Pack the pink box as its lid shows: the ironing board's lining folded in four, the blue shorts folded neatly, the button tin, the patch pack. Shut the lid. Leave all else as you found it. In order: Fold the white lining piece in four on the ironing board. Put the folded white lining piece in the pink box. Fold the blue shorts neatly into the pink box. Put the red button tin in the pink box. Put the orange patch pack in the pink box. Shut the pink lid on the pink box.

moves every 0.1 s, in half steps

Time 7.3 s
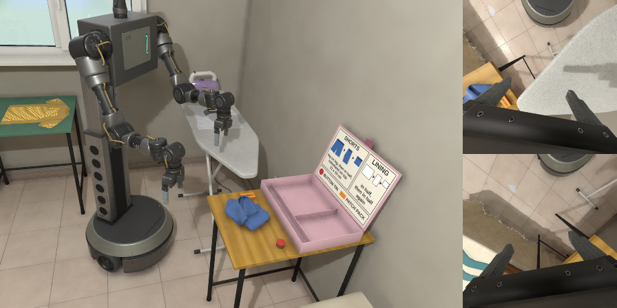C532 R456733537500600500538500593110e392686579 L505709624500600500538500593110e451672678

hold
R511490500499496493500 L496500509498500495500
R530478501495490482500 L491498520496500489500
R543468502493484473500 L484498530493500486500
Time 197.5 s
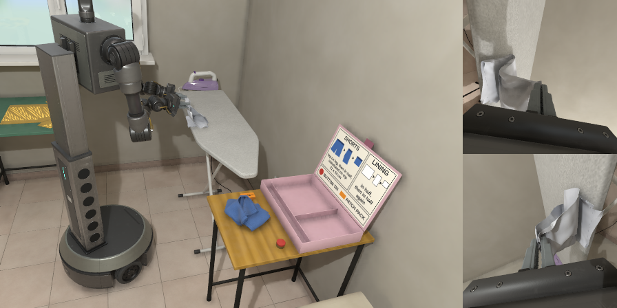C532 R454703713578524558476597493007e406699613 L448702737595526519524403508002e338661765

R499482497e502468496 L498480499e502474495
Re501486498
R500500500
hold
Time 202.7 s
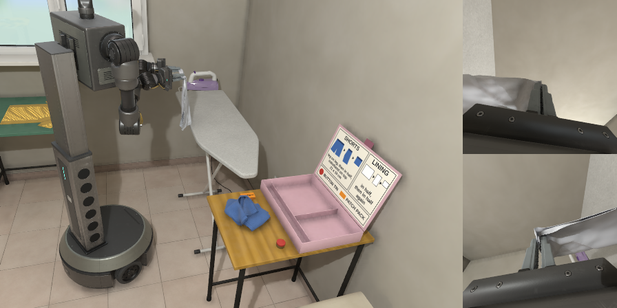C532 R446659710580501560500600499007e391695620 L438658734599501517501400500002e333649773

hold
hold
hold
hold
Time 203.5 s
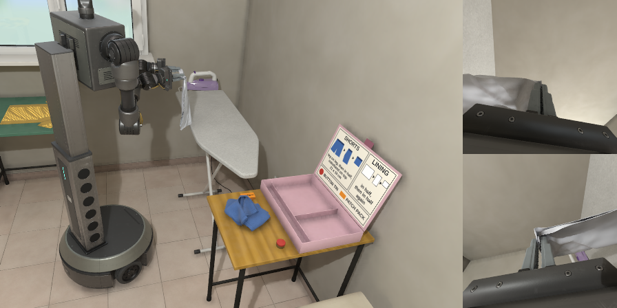C532 R446659710580501560500600499007e391695620 L438658734599501517501400500002e333649773

hold
hold
hold
R491506496 L490508498
R481514494 L481514494
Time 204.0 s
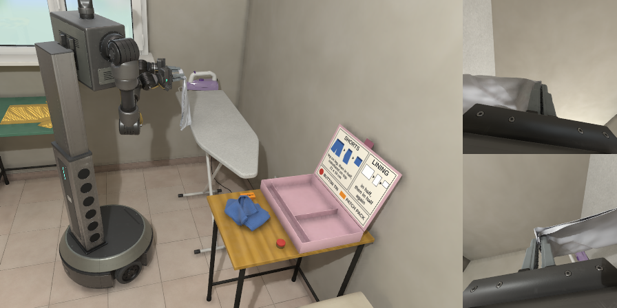C532 R445660710580501560500600499007e391695620 L438659734599501516501400500002e333649773

R476518491 L477518492
R477518492 L479518493501498498500
R489524495 L488522497
R502528501 L500528500
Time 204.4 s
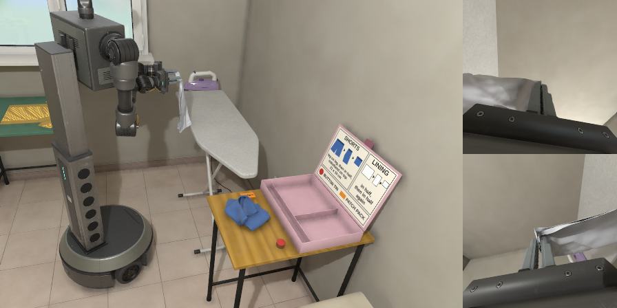C532 R441664709580501560500600499007e388695616 L433663733599500517500400500002e330654771

R508532501 L507532503
R510530502 L510530502e504504495
R517518506 L517520506
R527506508 L528506511
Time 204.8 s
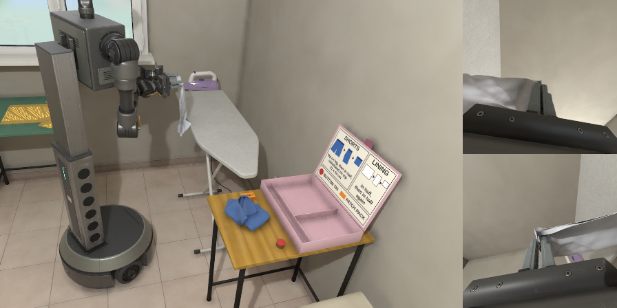C532 R443670709580501560500600499007e391695613 L436669734599500517500400500002e331655769

R534500511 L534500511
R537500510 L536500512
R537500510500500500500 L536500512
R534500511 L534500511
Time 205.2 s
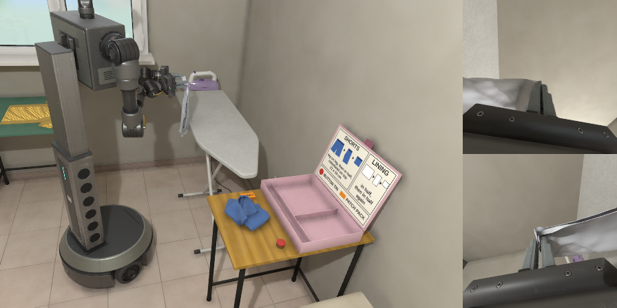C532 R451670712580501560500600499007e397695615 L444669736599500517500400500002e335653769

R534500511 L534498511e526482501
R535498509 L534498511e526482501
R535500509 L536500512
R533500510 L534500511
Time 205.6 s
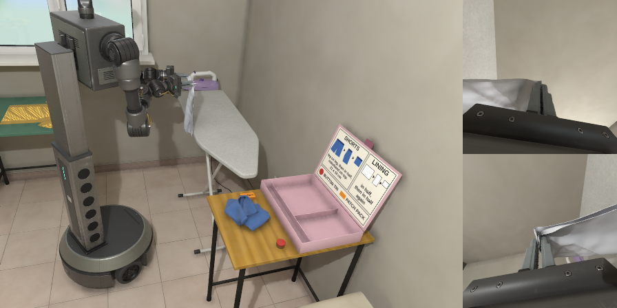C532 R459670714580500560500600500007e404695617 L451669738599500517500400500002e340650769

R521500507 L519498506
L505500502
L498500499
hold
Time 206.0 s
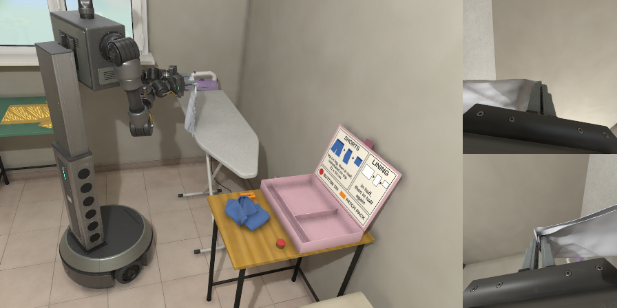C532 R461670715580501560500600499007e406695618 L454669739599500517500400500002e342650768

hold
hold
hold
hold
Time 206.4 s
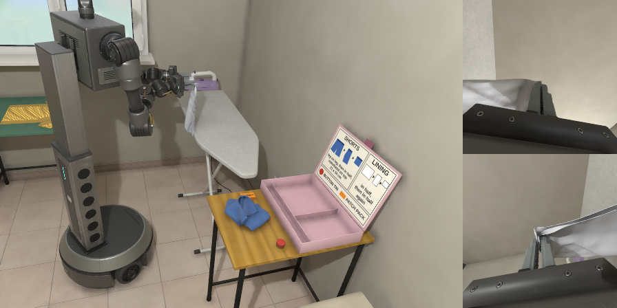C532 R461670715580501560500600499007e406695618 L454669739599500517500400500002e342650768

hold
hold
hold
hold
hold
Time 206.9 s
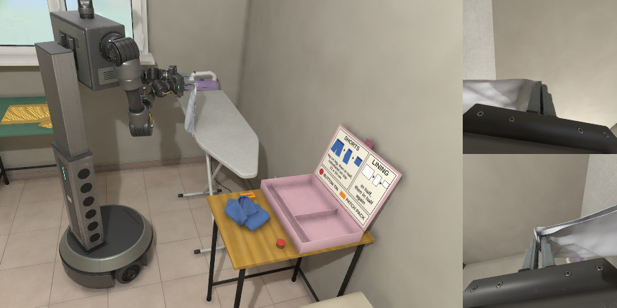C532 R461670715580501560500600499007e406695618 L454669739599500517500400500002e342650768

hold
hold
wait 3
Le483520494
Le467542485
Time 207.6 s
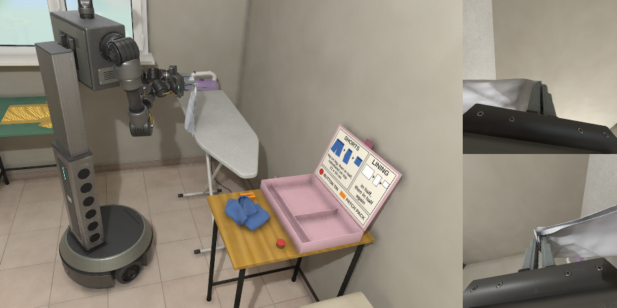C532 R461670715580501560500600499007e406695618 L454669739599500517500400500002e340651768

L498500499500500500500e462554478
Le461556474
Le464554468
Le468552464
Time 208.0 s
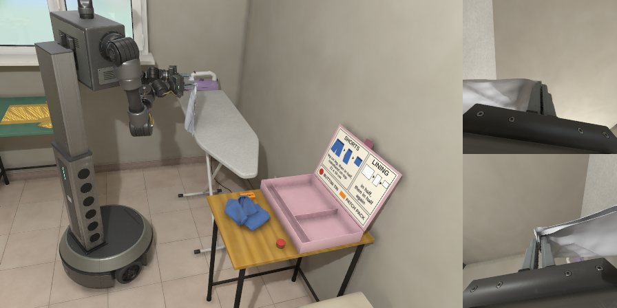C532 R461670715580501560500600499007e406695618 L454669739599500517500400500002e333663762

Le472552461
Le474550455
L500498500e476550452
R501500498 Le483544451
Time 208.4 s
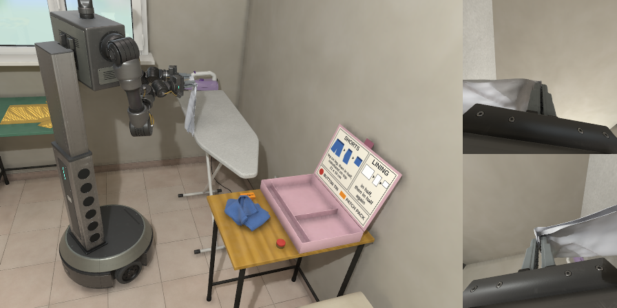C532 R461670715580501560500600499007e406694618 L454669739599500517500400500002e327673753

R506500492 L505496494
R511500485 L511492485
R514502480 L515490481
R515502481 L515490481
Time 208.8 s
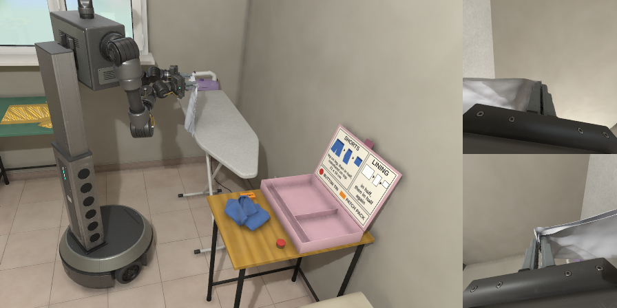C532 R463670712580501560500600499007e407695615 L456667736599500517500400500002e328676748

R515500481 L514490480
R515502482 L515494482
R519516491 L520510494499500502500
R527530503499500502500e526496492 L526528505
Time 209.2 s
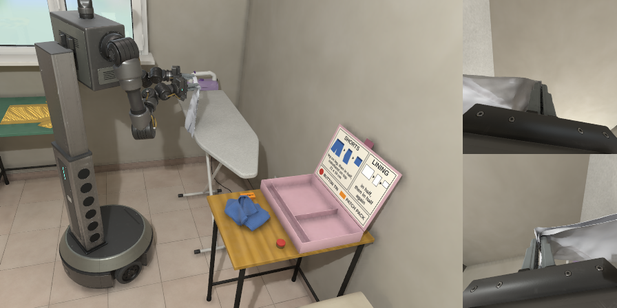C532 R467672709580501560500600499007e410695611 L460668733599501517501400500002e332677746

R531538510498500504500e528496497 L530536511499500502500
R531540510e525496498 L530538511498500504500
R529538509498500504500e521496498 L528538511
R529538509e518494499 L528536511498498504500
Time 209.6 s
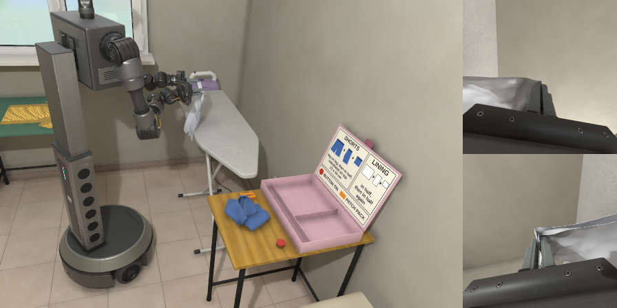C532 R474680712580503560497600499007e416694611 L466676736599503517503400501002e337676743

R532538508498500504500e519494502 L531538510
R535540509e521494503 L536540512498500504500
R539542511500500504500e522494505 L538542513
R538542513 L537540515498500504500
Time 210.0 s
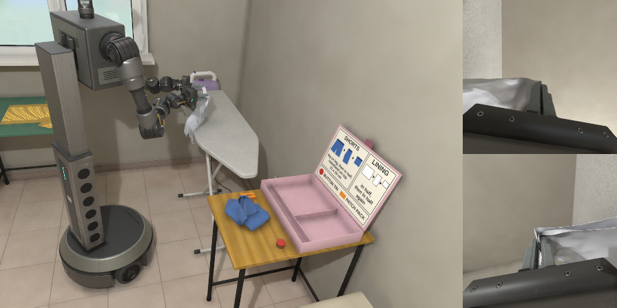C532 R482689714580505560495600499007e420692611 L474685738598505517505400502002e343675740

R537540510498500504500 L535540514
R535540509 L534538511500498504500
R537542510498500504500 L536540512
R539542511498500504500 L538542513498500504500
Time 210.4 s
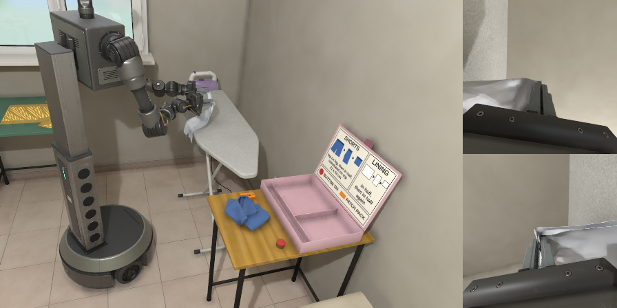C532 R489697716580507560493600498007e423691613 L482693740598507517507400502002e352673735

R540544514498500504500 L538544513498500504500
R538544513498500504500 L538542513
R534540511498500504500 L534540513498498504500
R531536510498500504500 L532534512
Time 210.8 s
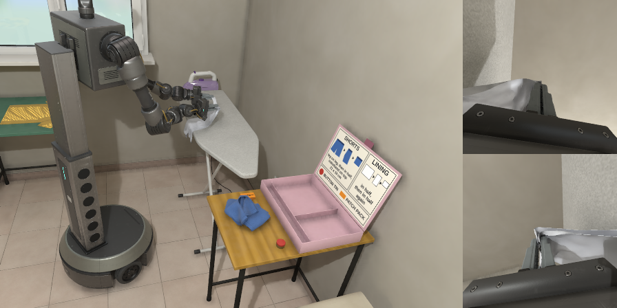C532 R497706719580509560491600497007e426690618 L490702743598509517509400503002e364667726

R524526506 L523528508
R512514503 L512514503501500503500
hold
hold
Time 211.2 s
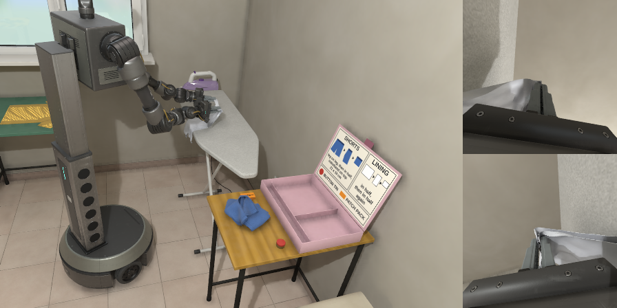C532 R500709720580510560490599497007e427689620 L493704744598510516510401503002e373660719

hold
hold
R499500497 L498502499
R487504490498500504500 L485506493499496502500
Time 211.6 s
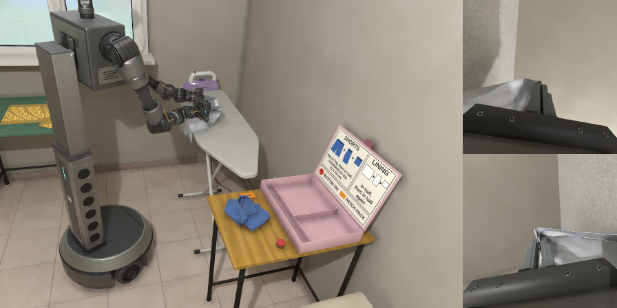C532 R499709720580510560490599497007e427689620 L492705744598511517510401503002e373661719

R474508484498498505500 L469510486498496504500
R464508482498496505500 L460510482499496506500
R464506482499496506500 L460508482499496506500
R468510479499498506500 L462510478498494505500
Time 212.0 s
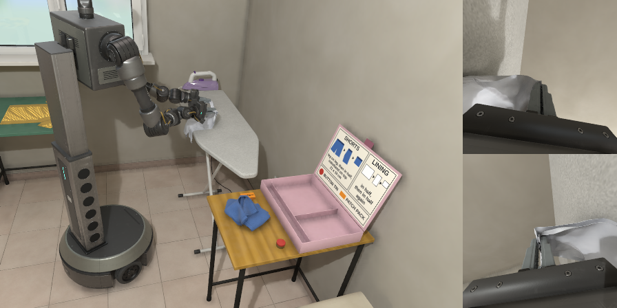C532 R492711716578515561485599495007e425691614 L484707740597515520515401505002e360670726

R470510480499498506500 L464512477498494505500e453536503
R466514478499496506500 L464514477499496506500e457532498
R462514478499496506500 L460518477499496506500
R460514477499496508500 L458518477499496506500
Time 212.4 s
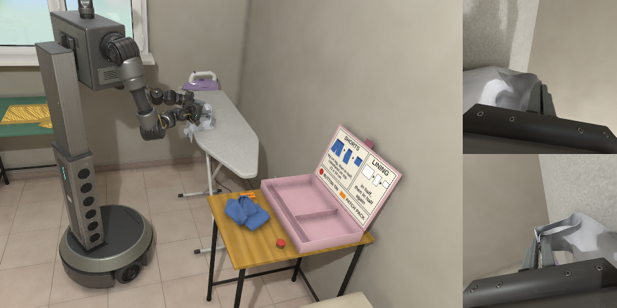C532 R485714711575519563480598494007e422692608 L476711735595520523520402506002e351677726

R462514478499494508500 L458520477499494508500
R463514479499494506500 L460518477499494508500
R463516479499496506500 L461520476499496508500
R467518481498496505500 L463522479499496506500
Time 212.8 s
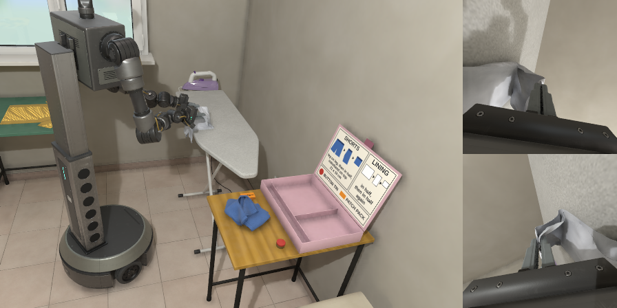C532 R477717707572524566475597492007e418693601 L467715730593526526525403508002e343682725

R471520482498496505500 L466524482500496504500
R473522483499498506500 L468522483498496504500
R473522483500498504500 L468524483498498505500
R473522483500496504500 L470524484500498504500
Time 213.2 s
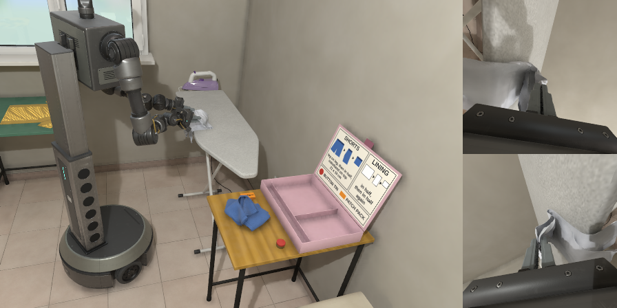C532 R471722703569527567472596491006e415693596 L460720726591529528528404509002e338685723

R474520484 L470522484500498504500
R483512490499498502500 L481514489
R493504497499500502500
hold
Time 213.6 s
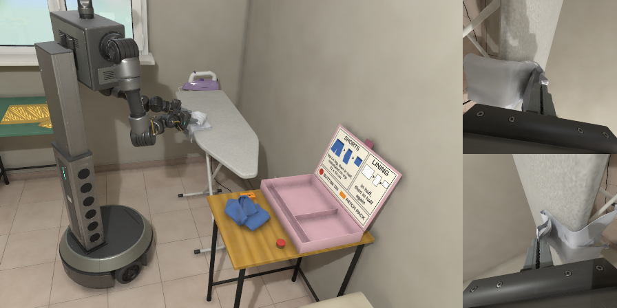C532 R468724701568528568471595490003e414693593 L457722724591531529529405509002e335687721

hold
hold
R500494500 L499494502
R501470503501502494500 L501470503500500496500
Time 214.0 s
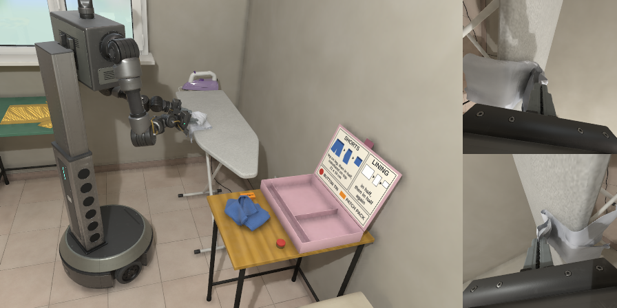C532 R468723702568528567471595490003e414693593 L457721725591531529529405509002e335687722

R502444505500504489500 L504444506500502489500
R503434508501504487500 L506432507501502487500
R503432508501504487500e506500511 L504430506501502487500
R504432506500504487500 L504430506501502487500
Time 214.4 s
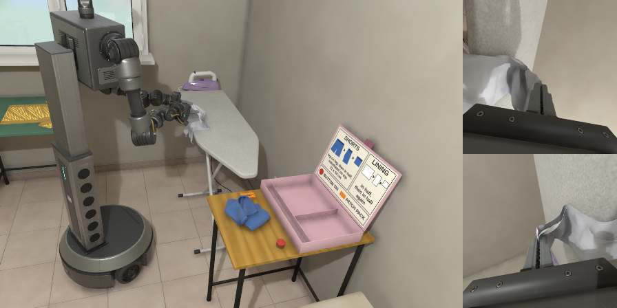C532 R469709703572521566479598492003e414694595 L458707726594522527521403508002e333686725

R502430505501504487500 L504428506502502486500
R494428504504500486500 L493426501504500486500e494496519
R484424501506496487500 L479424497506496487500e489500515
R479422497506494487500 L474424495505494489500
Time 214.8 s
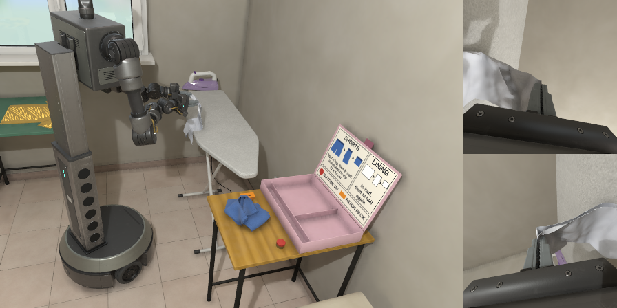C532 R467693704573513567488599494003e414694596 L456691726595513529512401506002e331685729

R477420496508494488500 L474422495505492489500
R479422497508494488500 L474422495506492487500
R479424497505494489500 L474424495508494488500
R478434499503494493500 L473434497506492492500
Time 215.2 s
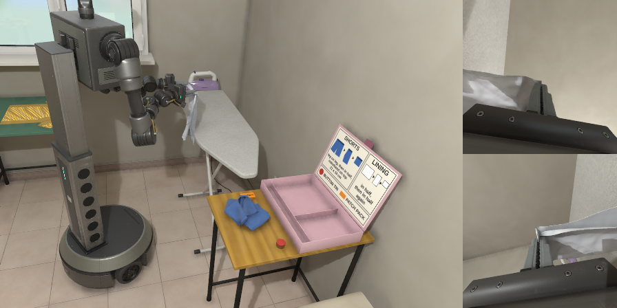C532 R462677703571505570496600497003e414694595 L450675725594504534504400502002e330686729

R476446500504492495500 L471446496502490495500
R475452497503490497500 L470452493502490496500
R476454496502490496500 L471452491502490496500
R477452496502490496500 L471452491502490496500
